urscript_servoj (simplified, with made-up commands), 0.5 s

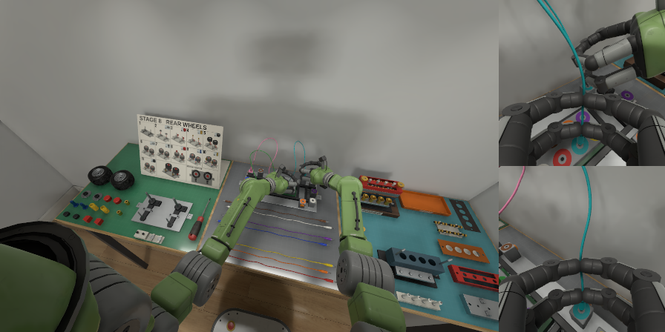R joints 6 12 38 35 70 -54 36, 746 -112 952, 71 53 -47, 60 -80 1, 0, tips 18 -7 132, 18 5 133, -18 7 132, -18 -6 132. L joints -15 -3 39 57 47 -44 60, 665 -53 953, 69 -56 -46, -63 -78 0, 0, tips 18 7 132, 18 -6 133, -18 -7 132, -18 7 132. Torso joints 788. Base. Camera 108 16 1633, 65 14 -75, 21 -98 0
right: servoj([0.0964, 0.2140, 0.6595, 0.6183, 1.2138, -0.9423, 0.6313])
right: rq_move(255)
right: set_thumb([0.018, -0.007, 0.132])
right: set_index([0.018, 0.005, 0.133])
right: set_middle([-0.018, 0.007, 0.132])
right: set_ring([-0.018, -0.006, 0.132])
left: servoj([-0.2631, -0.0528, 0.6801, 0.9901, 0.8247, -0.7676, 1.0496])
left: rq_move(255)
left: set_thumb([0.018, 0.007, 0.132])
left: set_index([0.018, -0.006, 0.133])
left: set_middle([-0.018, -0.007, 0.132])
left: set_ring([-0.018, 0.007, 0.132])
set_torso([0.788])
set_base([0.000, 0.000, 0.0000])

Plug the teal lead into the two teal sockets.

right: servoj([0.0987, 0.2472, 0.5861, 0.5940, 1.2507, -0.9097, 0.5541])
right: set_thumb([0.018, -0.002, 0.128])
right: set_index([0.018, -0.004, 0.127])
right: set_middle([-0.018, -0.002, 0.127])
right: set_ring([-0.018, 0.001, 0.127])
left: servoj([-0.2564, -0.0263, 0.6224, 0.9592, 0.8626, -0.7234, 0.9735])
left: set_thumb([0.018, -0.001, 0.127])
left: set_index([0.018, 0.006, 0.125])
left: set_middle([-0.018, 0.005, 0.125])
left: set_ring([-0.018, -0.005, 0.125])
